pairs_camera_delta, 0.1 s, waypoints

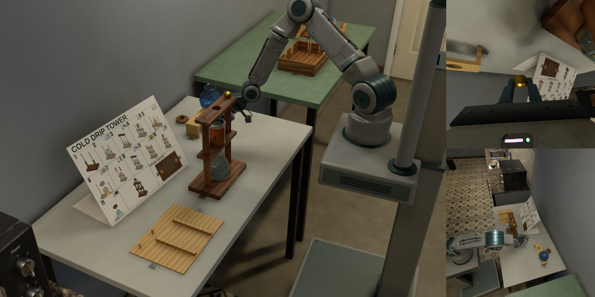R -68 -86 1975, -77 58 26, 14 55 -82, 27. Base. Camera 1167, -1 -83 -56

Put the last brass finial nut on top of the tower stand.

position x=+15 y=-73 z=-32 rotation rx=+0.1 ry=+1.1 rz=+2.4 grip=-5 | base forward=+1 left=+0 turn_left=+0.0
